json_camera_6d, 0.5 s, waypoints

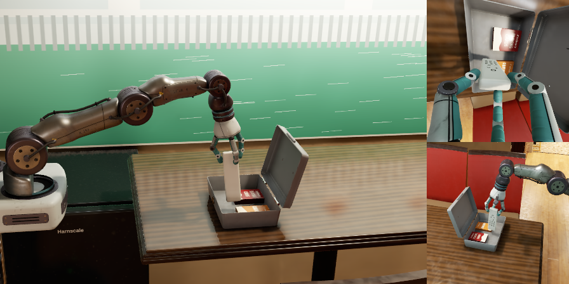R 57 45 1709, 21 89 41, 95 -8 -30, 40, tips 0 -37 124, 21 12 125, -16 9 123. Camera 1830, 3 -94 -35
{"arm": {"position": [0.057, 0.045, 1.709], "rotation": [0.234, -0.451, 0.861, 0.949, -0.085, -0.302], "gripper": 0.040, "thumb": [0.000, -0.037, 0.124], "index": [0.021, 0.012, 0.125], "middle": [-0.016, 0.009, 0.123]}}

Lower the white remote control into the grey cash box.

{"arm": {"position": [0.038, 0.033, 1.740], "rotation": [0.210, -0.462, 0.862, 0.957, -0.082, -0.277], "gripper": 0.025, "thumb": [0.000, -0.031, 0.124], "index": [0.013, 0.007, 0.122], "middle": [-0.016, 0.010, 0.123]}}
